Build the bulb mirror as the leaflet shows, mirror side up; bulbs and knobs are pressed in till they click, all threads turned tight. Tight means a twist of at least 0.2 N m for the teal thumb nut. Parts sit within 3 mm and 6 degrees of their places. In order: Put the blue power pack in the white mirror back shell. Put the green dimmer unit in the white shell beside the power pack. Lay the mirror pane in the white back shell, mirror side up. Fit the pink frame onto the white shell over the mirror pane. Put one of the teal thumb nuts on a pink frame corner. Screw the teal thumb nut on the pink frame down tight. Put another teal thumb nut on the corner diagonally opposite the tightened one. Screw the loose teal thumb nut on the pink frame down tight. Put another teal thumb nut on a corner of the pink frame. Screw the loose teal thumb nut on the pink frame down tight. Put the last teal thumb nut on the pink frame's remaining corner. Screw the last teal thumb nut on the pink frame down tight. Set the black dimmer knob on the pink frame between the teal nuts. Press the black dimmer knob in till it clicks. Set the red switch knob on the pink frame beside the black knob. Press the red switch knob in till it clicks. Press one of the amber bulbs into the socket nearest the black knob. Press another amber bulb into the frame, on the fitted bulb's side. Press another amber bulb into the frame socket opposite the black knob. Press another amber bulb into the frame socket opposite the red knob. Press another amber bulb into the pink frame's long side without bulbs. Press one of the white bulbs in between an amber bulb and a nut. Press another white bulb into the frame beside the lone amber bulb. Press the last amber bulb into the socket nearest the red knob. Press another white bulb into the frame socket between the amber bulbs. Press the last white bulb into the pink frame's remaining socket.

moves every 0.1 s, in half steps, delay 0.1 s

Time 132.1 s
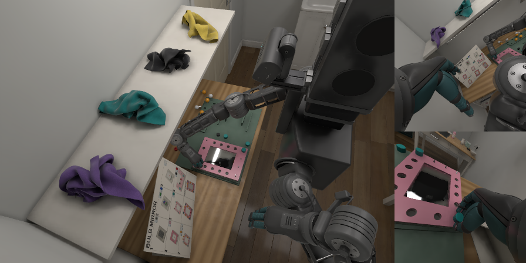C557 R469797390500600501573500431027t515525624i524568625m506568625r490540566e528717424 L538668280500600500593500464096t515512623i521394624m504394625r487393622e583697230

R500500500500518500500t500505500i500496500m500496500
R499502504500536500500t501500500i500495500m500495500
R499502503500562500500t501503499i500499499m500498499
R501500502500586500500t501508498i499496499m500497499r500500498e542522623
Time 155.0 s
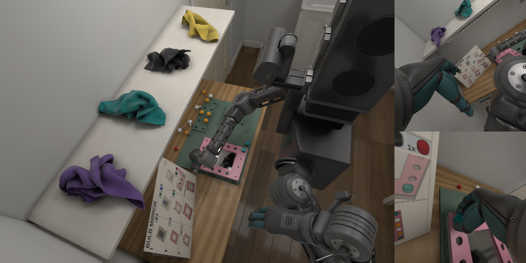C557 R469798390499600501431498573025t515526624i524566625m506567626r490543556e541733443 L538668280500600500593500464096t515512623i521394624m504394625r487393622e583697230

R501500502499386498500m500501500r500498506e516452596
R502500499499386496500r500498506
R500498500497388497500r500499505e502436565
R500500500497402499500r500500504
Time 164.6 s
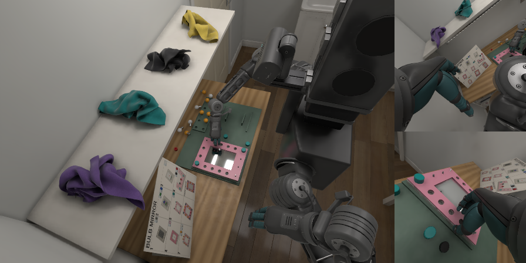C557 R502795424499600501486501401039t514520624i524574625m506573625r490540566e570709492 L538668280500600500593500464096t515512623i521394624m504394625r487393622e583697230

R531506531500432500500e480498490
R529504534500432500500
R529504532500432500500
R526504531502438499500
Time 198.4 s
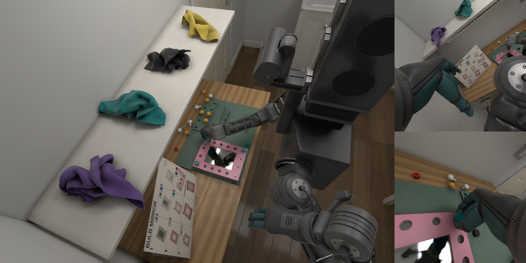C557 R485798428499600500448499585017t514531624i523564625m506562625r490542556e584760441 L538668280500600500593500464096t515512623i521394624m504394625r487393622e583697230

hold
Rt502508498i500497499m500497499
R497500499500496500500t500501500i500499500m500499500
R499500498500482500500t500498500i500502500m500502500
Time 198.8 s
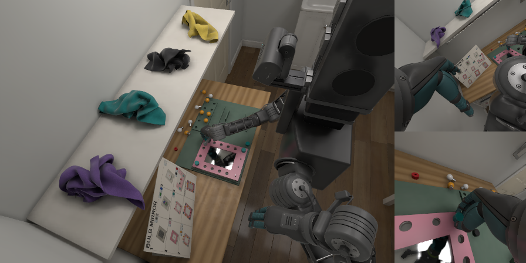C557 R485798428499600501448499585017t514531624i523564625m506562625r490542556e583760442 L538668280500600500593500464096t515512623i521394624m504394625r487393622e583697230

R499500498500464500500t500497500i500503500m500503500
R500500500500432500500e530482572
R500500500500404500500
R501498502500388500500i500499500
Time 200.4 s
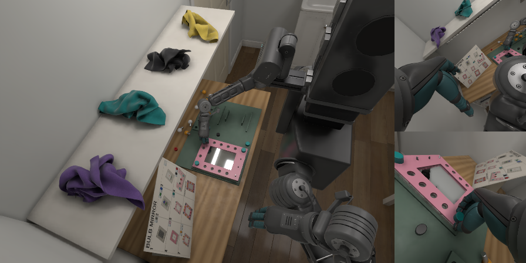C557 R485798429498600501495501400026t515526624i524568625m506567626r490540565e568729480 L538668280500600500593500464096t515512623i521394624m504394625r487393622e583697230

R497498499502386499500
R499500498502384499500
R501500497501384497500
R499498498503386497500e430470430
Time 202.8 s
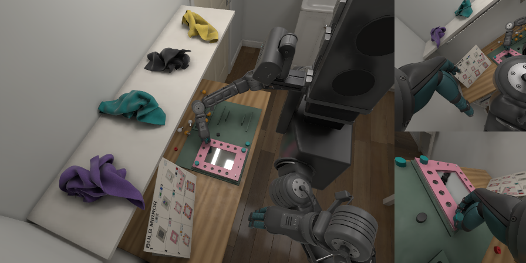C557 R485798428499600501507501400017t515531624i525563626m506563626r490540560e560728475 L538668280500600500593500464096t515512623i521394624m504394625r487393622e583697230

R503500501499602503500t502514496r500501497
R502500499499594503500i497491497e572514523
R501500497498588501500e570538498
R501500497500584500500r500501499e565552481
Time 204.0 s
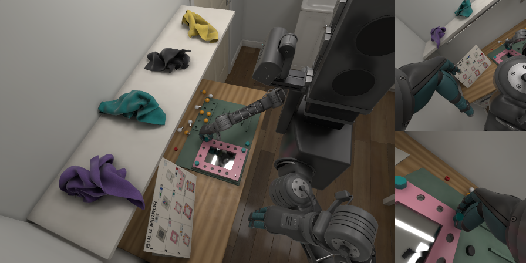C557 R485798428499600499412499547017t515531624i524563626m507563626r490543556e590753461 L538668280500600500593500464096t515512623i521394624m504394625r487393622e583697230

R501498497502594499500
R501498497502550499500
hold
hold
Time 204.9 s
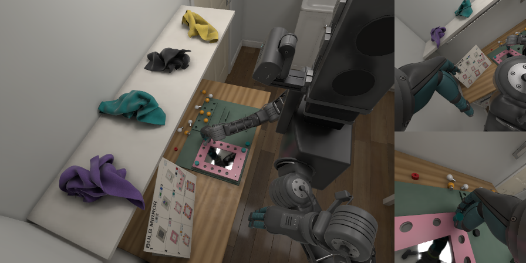C557 R485798428498600501448498586017t515531624i524563626m507563626r490543556e583760442 L538668280500600500593500464096t515512623i521394624m504394625r487393622e583697230

R502500499500482500500t500498500i500502500m500502500
R502500499502464499500t500496500i500504500m500504500
R500500500502432499500t500496500i500504500m500504500e528482573
R500500500499404498500m500503500
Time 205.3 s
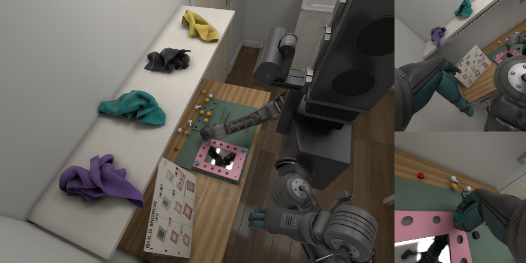C557 R485798428498600501437498578022t515528625i524566626m506565626r490543556e585759446 L538668280500600500593500464096t515512623i521394624m504394625r487393622e583697230

R501498504500390500500m500502500r500500501
R503500501500386500500r500498505e519438610
R501500502500390500500m500500499r500497506
R499498503500394500500i500499499r500498506
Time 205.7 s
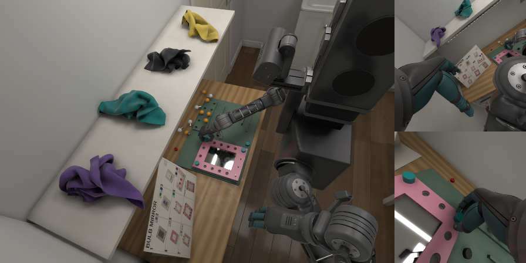C557 R485798428499600502401499514028t515525625i524568626m506569626r490542557e591750467 L538668280500600500593500464096t515512623i521394624m504394625r487393622e583697230

R498500501497402499500r500499505
R499498503497410499500t500501500r500500504
R497498503498416501500e452448532
R499500503498416501500e444454520
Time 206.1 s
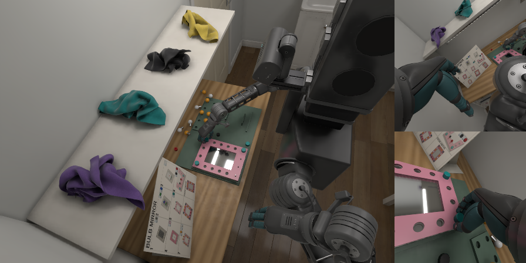C557 R485798428499600502416500446027t515525625i524567625m506568625r490540565e585737481 L538668280500600500593500464096t515512623i521394624m504394625r487393622e583697230

R497500503500414500500r500500501e433456509
R498498501499406498500
R497498499499396498500
R499500496499388498500
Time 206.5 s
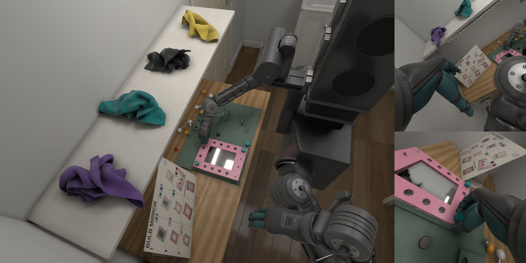C557 R485798429498600502464501407027t515526625i524567625m506568625r490540566e572729483 L538668280500600500593500464096t515512623i521394624m504394625r487393622e583697230

R497498499500384500500e400482443
R497498499502384499500
R497498499502386499500
R499500498503386497500
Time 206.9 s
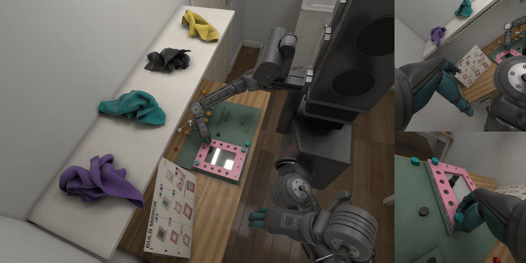C557 R485798429497600500543502410027t515526625i524567625m506568625r490540566e554726471 L538668280500600500593500464096t515512623i521394624m504394625r487393622e583697230

R499498498503386497500
R499498498504386499500e441472438
R499498498504386499500
R500498500504410499500
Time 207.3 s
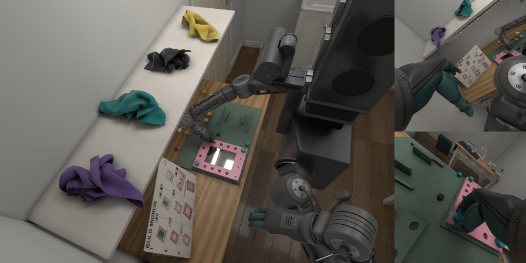C557 R485798428498600500595502470027t515526625i524567625m506568625r490540566e539721457 L538668280500600500593500464096t515512623i521394624m504394625r487393622e583697230

R499498498502454499500
R501500502
R501500502502498499500
hold
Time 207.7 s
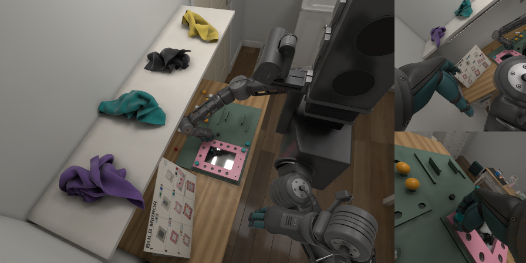C557 R485798428498600500599502511027t515526625i524567625m506568625r490540566e536719454 L538668280500600500593500464096t515512623i521394624m504394625r487393622e583697230

Rt500506499i500496500m500496500
R500500500500504500500
R500500500500512500500t500505500i500496500m500496500
R500500500500526500500t500499500i500496500
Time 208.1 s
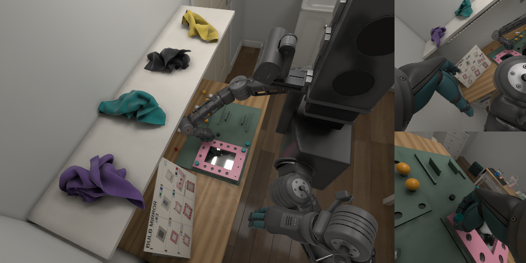C557 R485798428499600501599501510021t515529624i524565625m506565625r490540566e536719454 L538668280500600500593500464096t515512623i521394624m504394625r487393622e583697230

R500500500500552500500t500501500i499500500m500499500
R500500500498584501500t502512497i499496499m499495498r500500498e524512530
R500500500498604501500t503522493i498491497m499490496r500500497
R501500502498610501500t503527489i498486495m499487494r500500497
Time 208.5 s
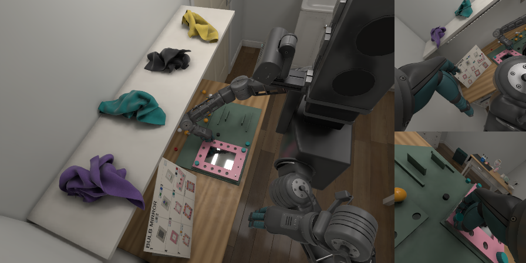C557 R485798428499600501596502474019t515530624i524564625m506565625r490540566e539721457 L538668280500600500593500464096t515512623i521394624m504394625r487393622e583697230

R502500499498612501500r500500497e568524571
R502500499498614501500t503526490i498486495m500487495r500500497
R502498499498614501500r500500497
R502498499498612501500r500500497e594516566
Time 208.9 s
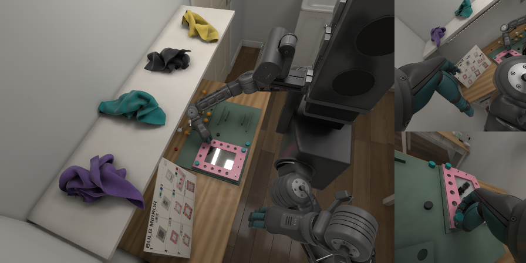C557 R485798429499600502547502412016t514532624i524562625m506563625r490540562e552726470 L538668280500600500593500464096t515512623i521394624m504394625r487393622e583697230

R500498500499608503500r500501497
R500498500499604503500
R500498500499600503500
R499498498499594503500m499486494r500501498e573526514
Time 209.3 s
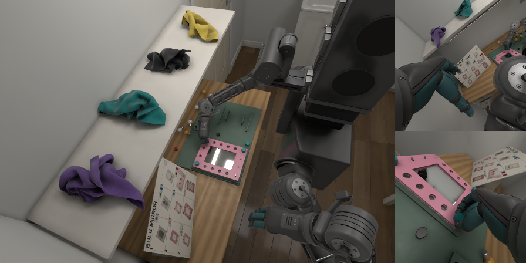C557 R485798428499600502470501405016t513532624i525562625m506564625r490541558e570729482 L538668280500600500593500464096t515512623i521394624m504394625r487393622e583697230

R499498498499590503500t505521492i497489496m500488495e575556483 Le507500502
R499498498498592501500t506518494i497491497m500490496r500501499e575578456
R498498501498594501500t508521493i497490497m500488495r500501499e562576443
R498498501501598502500t511525491i497488496m499486494
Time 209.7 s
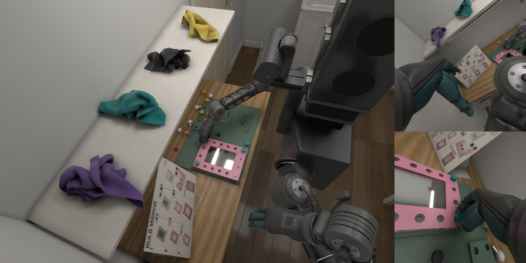C557 R486798428499600501418500443016t509532623i525561625m507564625r490542556e585738479 L538668280500600500593500464096t515512623i521394624m504394625r487393622e584697231

R498498501501606502500t513526490m499485493
R498498501500596500500t515526490
R499498503500556500500t517526490
R501498502502520499500t520526490m498484493
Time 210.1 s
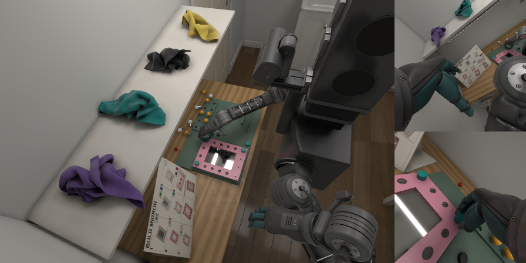C557 R485798428499600500401499510014t504533622i524559625m508565625r490543555e593752465 L538668279500600500593500464096t515512623i521394624m504394625r487393622e584697231

R501496504t522526490
hold
R501498502502518499500t523526490i496488496m498484493
R499498498502560499500
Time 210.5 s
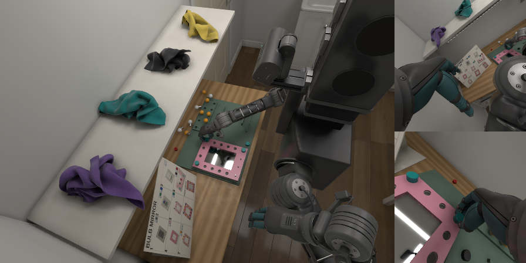C557 R485798428498600500402498518013t505534623i525560625m507563625r490543555e593753463 L538668280500600500593500464096t515512623i521394624m504394625r487393622e584697231

R499498498500582500500
R499498498500556500500t522526489i496485494m500488495
Rt520528488i496479491m500494498
R497498491
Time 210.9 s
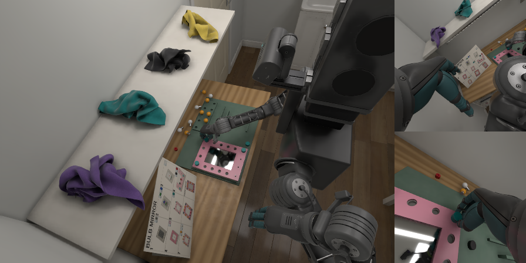C557 R486798429498600501417498556008t509536623i524563626m505554622r490543555e591759451 L538668280500600500593500464096t515512623i521394624m504394625r487393622e584697231

Ri496478491m500496499
R497498491499516498500i497479492
R496498489497560499500i496478491e466512442
R495498487498580501500e447506443
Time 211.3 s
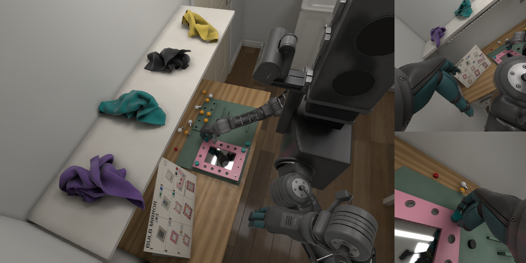C557 R486798430499600501420498560006t509537623i526563626m506553622r490543555e590759449 L538668280500600500593500464096t515512623i521394624m504394625r487393622e584697231

R495498485498552501500t510525490i496482494m500494497e459500468
R491496486
hold
R491496486500498500500i497483494
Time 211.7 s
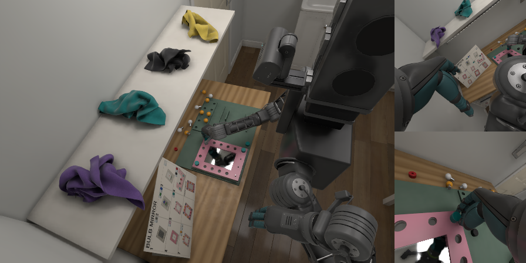C557 R486798430498600501448498586000t507542621i524561626m506552622r490543555e584760442 L538668280500600500593500464096t515512623i521394624m504394625r487393622e584697231

Rt511522491m499493497
hold
Rt511520492i496484495m499495498r500500501
Rt509506498i498494497m500503500r500499504
Rt507488502i499506499m500514502r500498508
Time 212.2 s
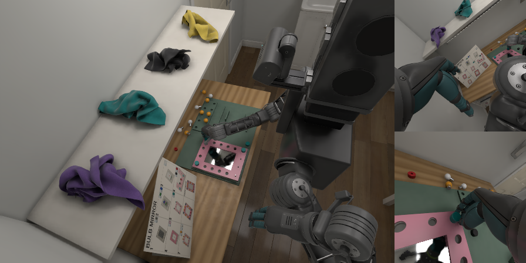C557 R486798430498600502449498586000t507542622i525561626m506552622r490543556e584760442 L538668280500600500593500464096t515512623i521394624m504394625r487393622e584697231

Rt506479502i500511499m500516502r500499507
Rt507478503i500513500m500517503r500499506
Rt509483501i500509500
Rt504494500i499503500r500499502
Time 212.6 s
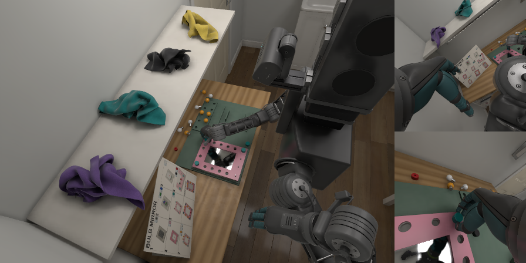C557 R485798428498600501448498585031t512523624i524571625m506569625r490541564e583760441 L538668280500600500593500464096t515512623i521394624m504394625r487393622e584697230

Rt501500500
Rt499503500i500499500
hold
R502490499500498500500
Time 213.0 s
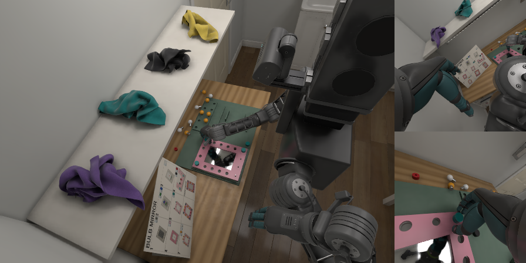C557 R485798428498600501448498585041t515518624i523574625m506574626r490540566e583760441 L538668280500600500593500464096t515512623i521394624m504394625r487393622e584697231

R504466501500492500500
R513454500500478500500
R524468496500456500500
R534488494499440498500
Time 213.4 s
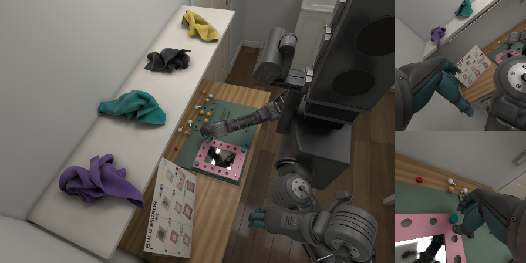C557 R486792428498600501442498581039t515519624i524574625m506574626r490540566e585760444 L538668280500600500593500464096t515512623i521394624m504394625r487393622e584697231

R538498495499434498500e558478577
R537500495500432500500e555470580
R538502495500432500500e550464580
R538502493500432500500e545456577
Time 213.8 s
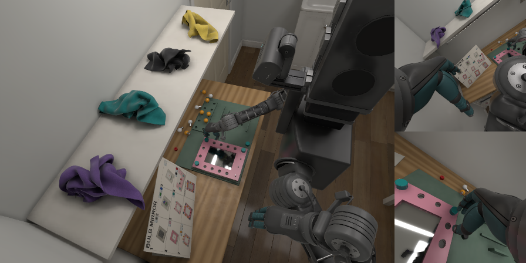C557 R495790427499600501409498541039t515519624i524574625m506574626r490540566e596756459 L538668280500600500593500464096t515512623i521394624m504394625r487393622e584697231

R537500495500432500500
R537500495500432500500
R538500495498432501500
R538500493497432499500
